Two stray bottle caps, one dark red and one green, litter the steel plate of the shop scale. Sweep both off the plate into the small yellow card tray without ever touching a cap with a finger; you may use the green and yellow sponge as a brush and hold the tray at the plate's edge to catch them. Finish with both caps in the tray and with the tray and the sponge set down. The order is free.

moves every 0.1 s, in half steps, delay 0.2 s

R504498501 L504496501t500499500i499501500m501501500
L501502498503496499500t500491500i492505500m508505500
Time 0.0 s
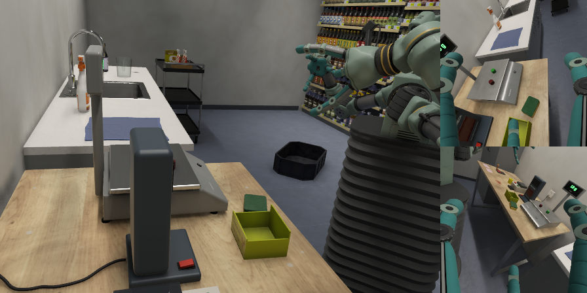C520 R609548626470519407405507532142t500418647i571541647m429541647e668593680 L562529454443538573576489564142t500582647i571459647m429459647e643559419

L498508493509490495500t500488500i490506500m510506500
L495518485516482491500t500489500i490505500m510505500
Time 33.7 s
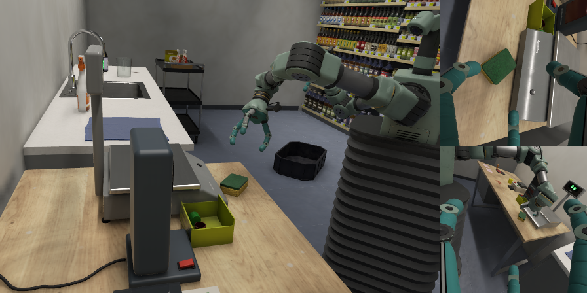C520 R609548627470519407405507532142t500418647i571541647m429541647e668593680 L531593521471569434473428436101t500558647i550471647m450471646e564525497

hold
hold
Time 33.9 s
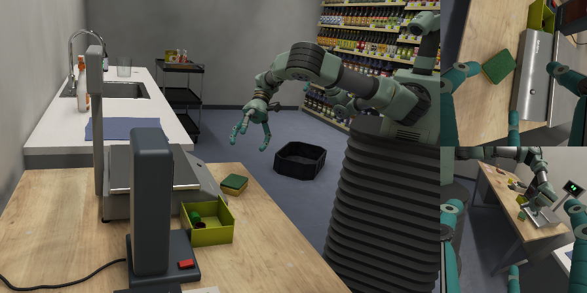C520 R609548627470519407405507532142t500418647i571541647m429541647e668593680 L531593521471569434473428436101t500558647i550471647m450471646e564525497

hold
hold
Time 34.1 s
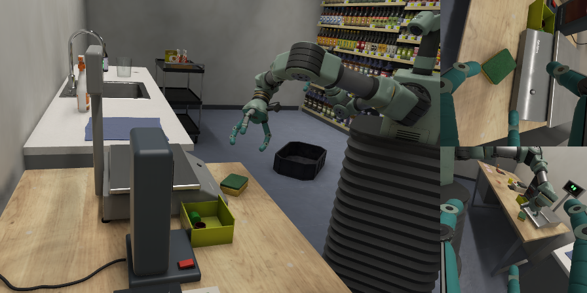C520 R609548627470519407405507532142t500418647i571541647m429541647e668593680 L531593521472569434473428436101t500558647i550471647m450471646e564525497

done
